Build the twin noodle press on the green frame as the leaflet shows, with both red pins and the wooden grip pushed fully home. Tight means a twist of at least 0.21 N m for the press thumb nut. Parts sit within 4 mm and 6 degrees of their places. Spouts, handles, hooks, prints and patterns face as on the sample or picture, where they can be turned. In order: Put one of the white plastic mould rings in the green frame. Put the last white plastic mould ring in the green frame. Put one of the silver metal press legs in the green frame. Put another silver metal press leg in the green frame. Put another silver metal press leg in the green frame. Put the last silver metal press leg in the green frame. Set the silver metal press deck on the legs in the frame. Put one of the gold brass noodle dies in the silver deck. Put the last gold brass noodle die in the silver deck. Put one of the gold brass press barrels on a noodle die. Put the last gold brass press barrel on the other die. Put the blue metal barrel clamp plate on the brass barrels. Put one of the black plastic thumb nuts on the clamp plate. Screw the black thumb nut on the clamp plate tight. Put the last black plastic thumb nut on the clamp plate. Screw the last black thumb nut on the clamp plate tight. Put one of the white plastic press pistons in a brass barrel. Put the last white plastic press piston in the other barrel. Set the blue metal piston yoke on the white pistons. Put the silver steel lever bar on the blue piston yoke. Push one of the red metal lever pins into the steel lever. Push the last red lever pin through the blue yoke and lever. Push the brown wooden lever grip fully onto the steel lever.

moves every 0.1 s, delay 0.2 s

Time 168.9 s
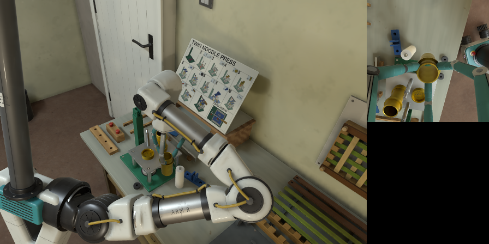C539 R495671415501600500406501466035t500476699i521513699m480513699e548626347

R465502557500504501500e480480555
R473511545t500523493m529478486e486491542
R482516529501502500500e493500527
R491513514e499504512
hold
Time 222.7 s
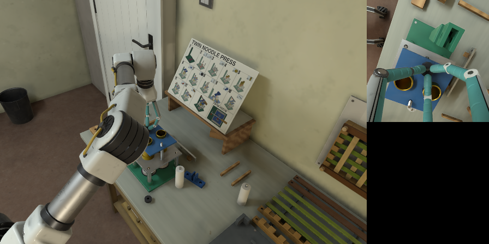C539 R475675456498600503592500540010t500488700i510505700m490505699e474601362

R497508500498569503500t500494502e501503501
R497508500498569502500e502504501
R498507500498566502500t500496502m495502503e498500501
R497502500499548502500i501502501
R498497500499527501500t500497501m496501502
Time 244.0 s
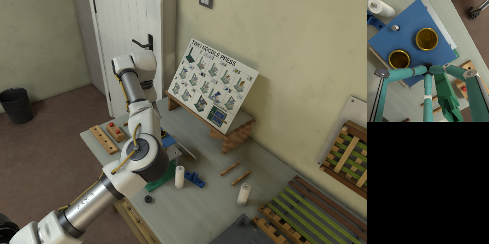C539 R474676456498600503414497551007t500491699i508505700m491505700e486620364

R499508500498568503500t500498501e496492500
R499508501498568503500i501503501m499499500e495492498
R499508501498567502500e494491498
R499508500498567502500e493489499
R499508500498568502500t500497501
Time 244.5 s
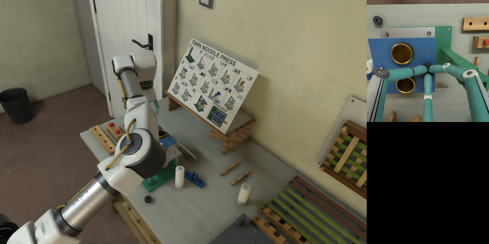C539 R474676456498600503503497600007t500491699i509505700m491505699e483613363

R499508500499568502500
R499508500499568502500i501503501e492488499
R499508500498568502500e490488500
R499507500498568502500e489488502
R499507500498568502500i501504501e489489502
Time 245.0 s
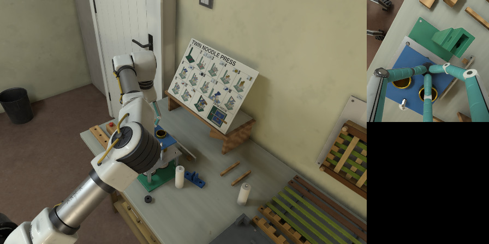C539 R474676456498600504584500555007t500490699i509504700m491505699e479607362

R498507500498567502500t500497501e488489503
R498507500498567502500
R498507500498568502500e494496502
R498506500499565502500i501505501m498499502e495496502
R499502500499547502500
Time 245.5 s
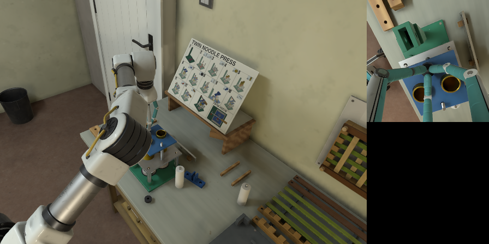C539 R474676456498600503596503472007t500490699i509504699m491505699e475602362

R498497500499526501500t500497501
R499495500500507500500i501505502
R498495500500493500500t500501500
R498495499501472499500t500502499i501499500
R498497499501454499500t500502499i499496499m501501499e511513502
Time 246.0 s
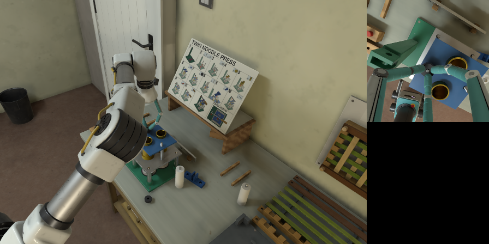C539 R474676456498600503563503423011t500487700i509509700m491505700e473600362

R499499499501441498500
R498499500501436498500m501501499e513518504
R499499500501434498500
R499499500501433498500e512518503
R499500499501433498500
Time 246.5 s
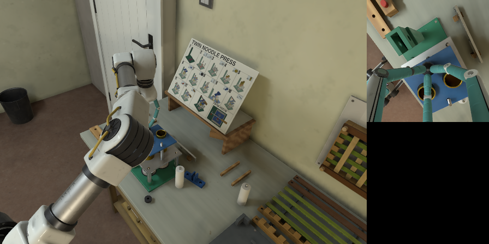C539 R474675456498600503597503474009t500489699i509506700m491505700e477604361

R498500499502433498500e511516503
R498500500502433498500
R499500500501433498500e506513504
R499499500501433498500
R499499500501433498500e504511504
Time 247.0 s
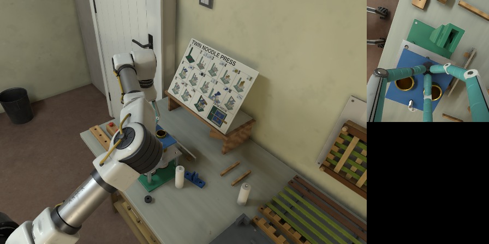C539 R474675456498600503576500565009t500489699i509506700m491505699e482611362

R498499499501433498500
R498500499501434498500
R498499500501434498500e505515505
R499499500501433498500
R499499500502433498500
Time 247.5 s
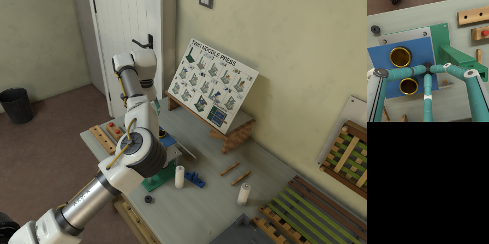C539 R474675456498600503481497598009t500489699i509506700m491505699e485617363

R498499500502433498500e505513503
R498500500502433498500
R498499500501433497500
R499500499501433497500e503513506
R499500500501433498500
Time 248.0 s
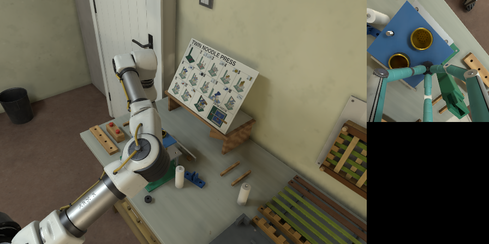C539 R474675456497600503413496548009t500489699i509506700m491505699e487620364

R499499499501433498500
R498498499501434498500e502511504
R499498500502434498500
R498499500502433498500e502510503
R498499500502433498500
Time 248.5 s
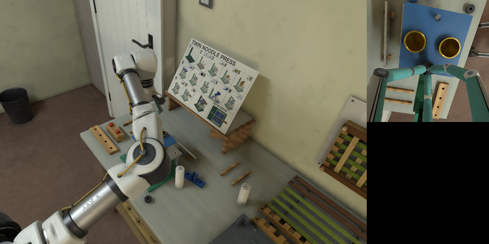C539 R474675456498600503410499456009t500489699i509506700m491505699e488625365

R499499500501433497500
R499499499501433497500e501510504
R499499500501437498500
R498499499501455499500
R498499499501475499500
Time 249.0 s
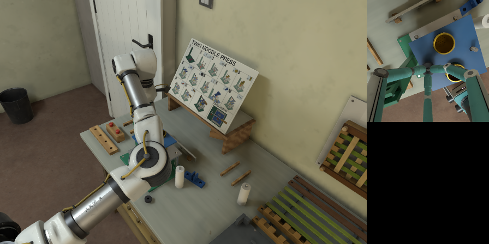C539 R474675456498600503485503401009t500489699i509506700m491505699e489629367

hold
hold
hold
hold
R498504500
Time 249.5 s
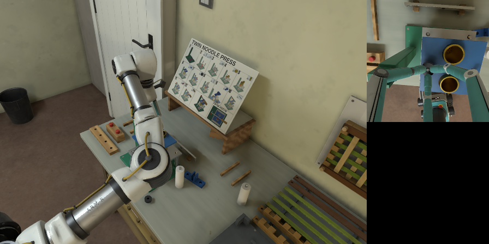C539 R474675456498600503526504403009t500489699i509506700m491505699e489631367

R498508500500501500500
R499509500499504500500
R499508500499511501500e501503499
R498508500499528501500e501500498
R498507500499546502500i500500501e501498498
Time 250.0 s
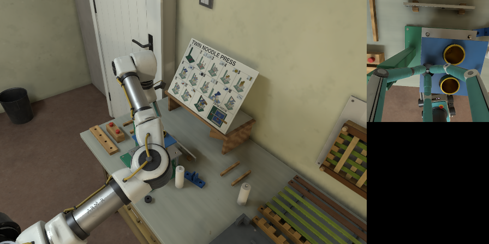C539 R474676456498600503521504402008t500489699i509505699m491505699e489631367

R498507500499559502500i500501501e501498498
R498507501498565503500t500501500e500498498
R498507501498567503500m499500501e499496499
R498507501498567503500i500502502e499496499
R498507500498567502500e499494497
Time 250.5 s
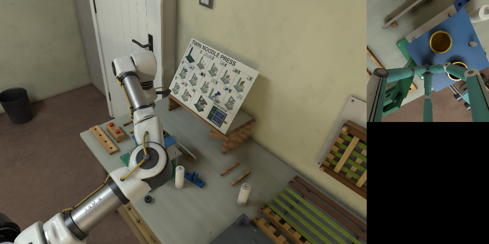C539 R474676456498600504455502411008t500489699i509504699m492505699e489629366

R498507500498568502500t500500501m499500501
R498507500498568502500
R498507500498568503500i500502502m499500501e499495498
R498508500499568503500i499503502e500495497
R498508500499568503500m498499501e499492496
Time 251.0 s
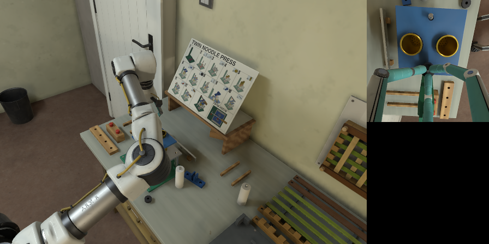C539 R474676456499600503400499496007t500490699i509504699m492506700e488624365

R498508501498568503500
R499508501498567503500
R499508501498567503500i500503501m498500500e498494498
R499508501499568502500e498491497
R499508501499568502500e497491498
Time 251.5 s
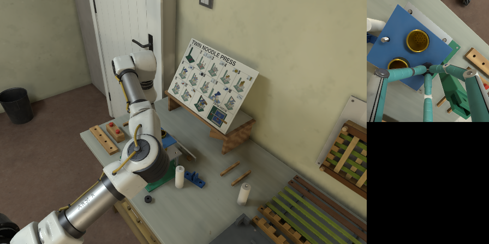C539 R474676456498600503439496579007t500490699i509505700m491505700e486620364

R499508501498568502500e495491498
R499508501498568502500e495492500
R499508501498568502500t500498501e495492499
R499508501499568502500m498499501e496492498
R499508500499568502500e495490497
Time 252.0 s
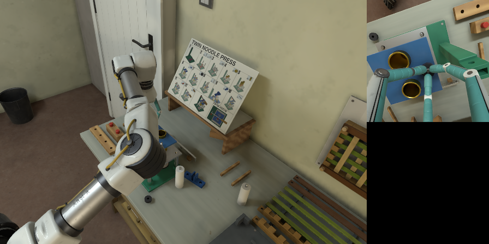C539 R474676456498600503522498598007t500491699i509505700m491505699e484615363

R499508500499567502500e493488499
R499508500498567502500i500503500e491488499
R499508500498568503500t500498501e492490501
R499508500498568503500e491490502
R499507500499568502500e490488501
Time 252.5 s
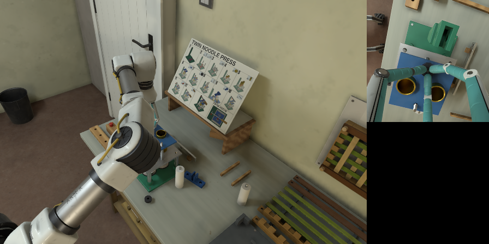C539 R474676456498600503596501529007t500490699i509505699m491505699e480608362

R499507500498568502500i500503501e489489502
R499507500498568502500e488488501
R499507500498564502500e488489501
R499502499499547501500m497499502e491491501
R498497499499527501500i498506501m496499502
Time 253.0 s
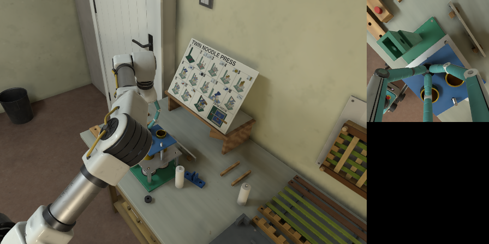C539 R474676456498600503584504445007t500490700i510504699m492505699e476603362

R498495499499507500500t500498500
R498494499500493500500t500499500
R498495499501473499500t500501499i501499500m497501501e506507502
R498497499501456499500i501497499m501501499e510512501
R499499500501444498500m502501499
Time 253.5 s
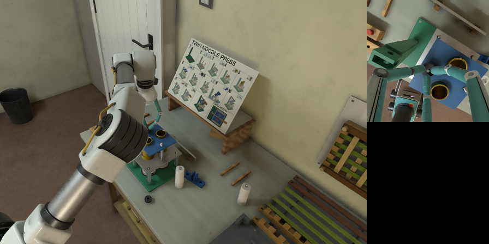C539 R474675456498600503568504426011t500488700i508509700m489504701e473601362

R498500500501439498500i500498500m502500499e513517503
R499499500501437498500
R499499500501437498500
R499500500501437498500m501500500e512519504
R499500500501437498500
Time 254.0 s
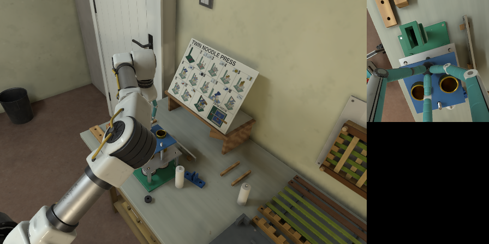C539 R474675456498600503600502499009t500489699i509505700m490505700e478605361

R499499499501437498500e508514503
R498500499501437498500
R498499500501437498500
R498500500501437498500e508517503
R499499500501437498500
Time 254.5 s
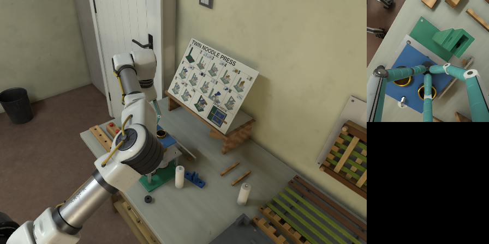C539 R474675456498600503562499578008t500489699i509505700m491505700e482611362

R499499499501440498500e506514504
R498499499501457499500
R499500500500476499500
R498499500
hold
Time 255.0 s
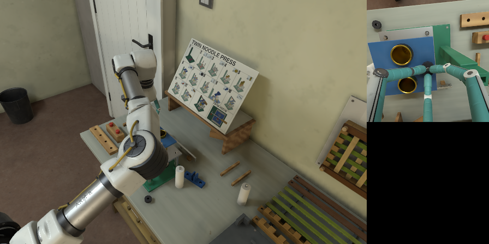C539 R475675456498600503486497599008t500489699i509505700m491505700e485617363

hold
hold
R499504500
R498508500500501500500
R499510500500504500500
R499507500500510501500
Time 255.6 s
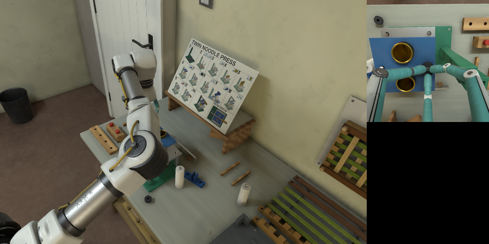C539 R474676456498600503483497599008t500489699i509505700m491505700e485618363

R499507500499523501500e499501502
R499507500499537502500t500500501e498496501
R498507500499547502500i500501500e497494500
R498507500499551502500m498498501e497494499
R498507500498552502500i500502500m497497501e496495500
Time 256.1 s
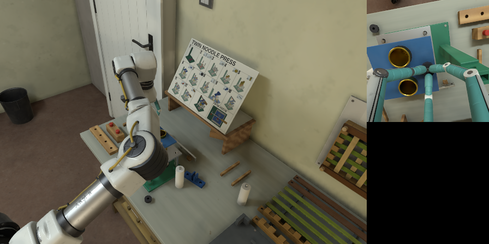C539 R475676456498600503505497600007t500490699i509504699m493507699e485617363

R497506500498550502500m495496501e495494502
R497501499499537501500t500496502m494494502e496494501
R498496499499521501500i500502501m493495502
R498495499500505500500t500495502
R498494499500496500500i500499500m494497501
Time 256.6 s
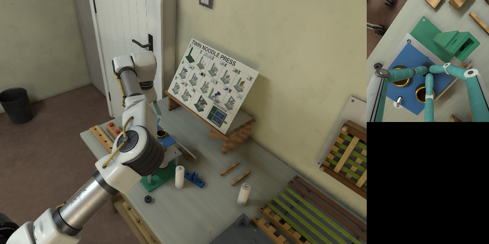C539 R474676456498600503567499574005t500492699i509505699m494506699e483612362

R498495499500497500500m498500500
R499496499500502500500t500501499m502502499
R499499499500505500500t500502499m503503499
Rm503502500
hold
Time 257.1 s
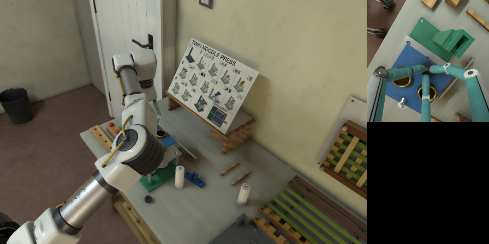C539 R474675456498600503571500571009t500489700i509505699m489503700e482612362

R498499500
hold
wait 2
Rt500498500i502501500m498502500
Rt500492500i507504500m493504500
Rt500487500i511507500m488507500
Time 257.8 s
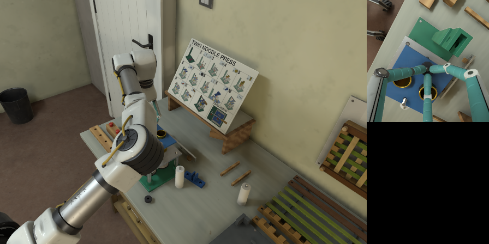C539 R474675456498600503572499569008t500489700i509505699m491505700e482612362

Rt500489500i510506500m490506500
Rt500494500
hold
hold
hold
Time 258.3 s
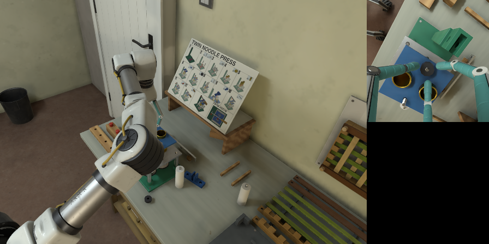C539 R474675456498600503572499569037t500475700i522513700m479513700e482612362

R499503500499500499500
R498508500
R498512500498500498500
R498512500498500498500
R498507500
R498503500
hold
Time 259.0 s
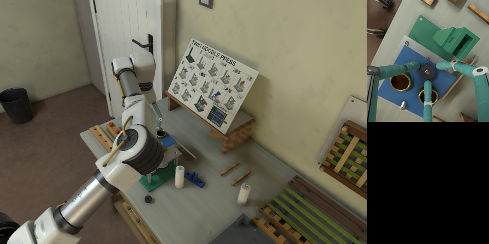C539 R474679456500600501572500569037t500475700i522513700m478513700e482613363

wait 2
Rt500506500i496497500m505497500
hold
Rt500506500i496497500m505497500
Rt500501500i496498500m504498500
Rt500507498i492496498m509495497
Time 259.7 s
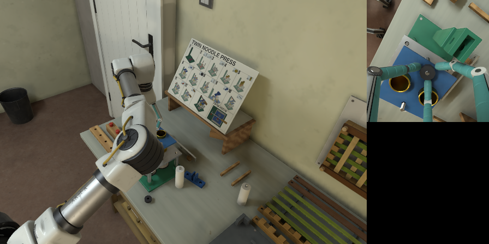C539 R474680456500600501572500569029t500479700i519511700m482510700e482613364

Rt500514495i485491494m517490493
Rt500520493i479488491m523486490
hold
Rt500518494
hold
Rm521486491
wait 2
R499499500500507500500e497498502
R499499500500515500500
R498499500500521500500m521485491
R498499500500523500500
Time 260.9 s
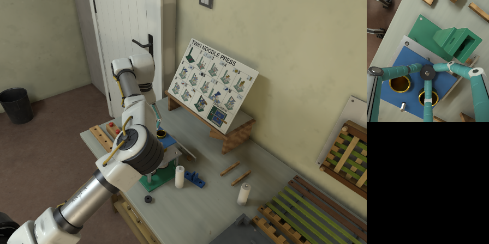C539 R474680456500600501575500566023t500482699i516508699m485510699e482612363

R498499500500523500500i478491492m519482491
R498498500500523500500
R498498500500523500500
R498499500500522500500m518481490e495496502
R498499499500516500500
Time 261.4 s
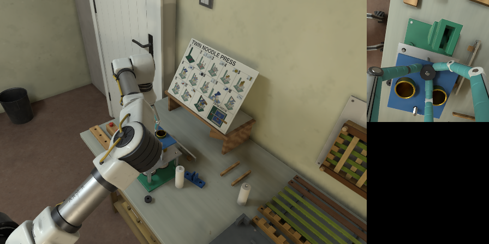C539 R474680456500600500591500542023t500482699i516507699m486511699e481611364

Ri477493491m518480490
hold
Rt500517494m517479491
hold
Ri475494491
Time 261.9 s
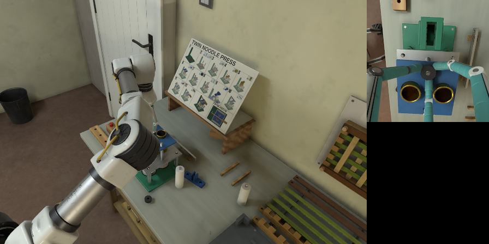C539 R474680456500600500597500523023t500482699i518507699m486510699e479609363

R498498500500504500500
R498498500500511500500
R498498500500518500500t500516495i475495491
R498498500500522500500
R498498500500519500500
R498498500500512500500i474496491
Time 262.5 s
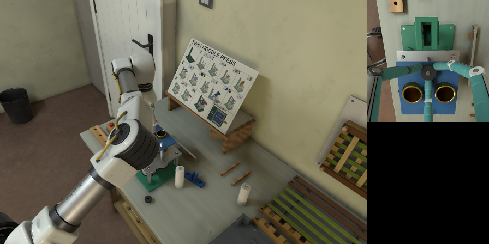C539 R474680456500600500599500510023t500483699i518508699m485510699e479608363

R498498500500506500500
Ri473497491m517479491
hold
hold
R498499500500506500500t501515495i472498491m517479490
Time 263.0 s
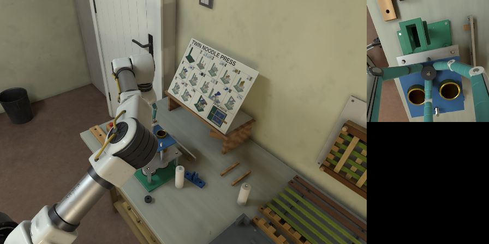C539 R474680456500600500600500497023t500483699i518507699m485510699e478608363

R498499500500511500500
R499498500500514500500
R499498500500515500500e496498503
Ri471499490
hold
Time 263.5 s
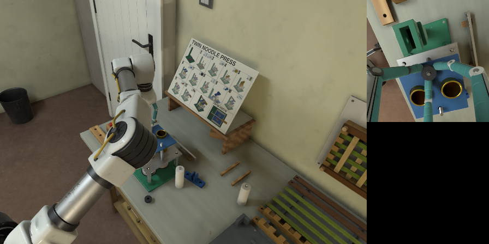C539 R474680456500600500599500486023t500483698i518507699m485510699e478607363

R498499500500503500500t501514495i471500490
hold
hold
hold
R499498499t500507498i486498496m509489496
Rt500499500i500500501m500500501
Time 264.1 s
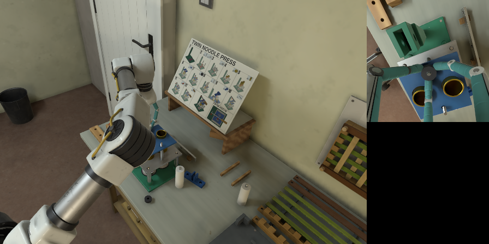C539 R474680456500600500598500480023t500484698i518508699m485510699e477606363

Ri500501500m499500500
Rt500499500i501502500m498500500
Rt500499499i501502499m498500499
Rt500498500i502502500m498501500
Rt500497500m498501500
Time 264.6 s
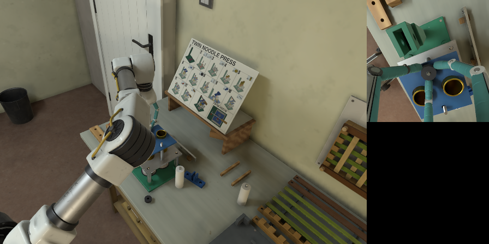C539 R474680456500600500598500479028t500481699i520508699m483512700e477606363

Rt500498500i500501500
Rt500498501i500502500m498500500
Rt500498501m498500500
Ri500502500
hold
Rt500499500
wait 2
R498499500e508513503
Re515523504
Re520532505
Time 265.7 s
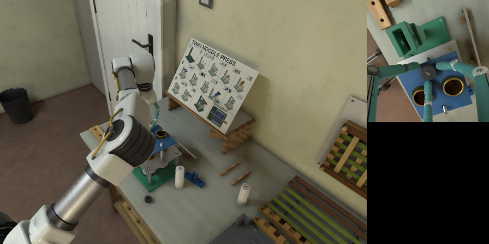C539 R474680456500600500598500479036t500476699i521512699m479513700e477607363

Re521536506
Re519538506
Re516538508
Re514540509
Re511539510
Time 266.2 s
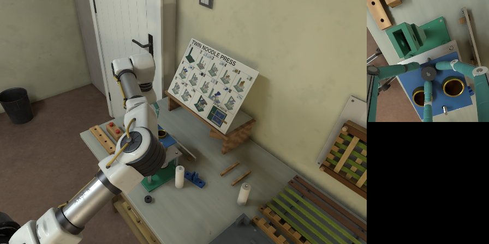C539 R474680456500600500598500479036t500476699i521512699m479513700e484617365

hold
hold
hold
hold
hold
